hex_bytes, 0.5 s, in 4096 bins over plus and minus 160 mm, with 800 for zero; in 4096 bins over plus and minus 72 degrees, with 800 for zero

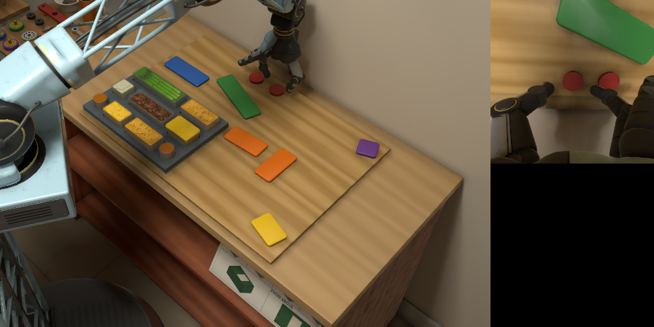R 121 1183 1372, -2 100 2, -73 -3 68, 66, tips 0 -45 171, 30 124 158, 0 44 174, -30 125 157. Base. Camera 1243, 1 75 66, 100 -2 0

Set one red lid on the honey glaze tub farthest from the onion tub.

7FC82B940800800800A488008297E18007F28088007BE7DA8007ED813800800800
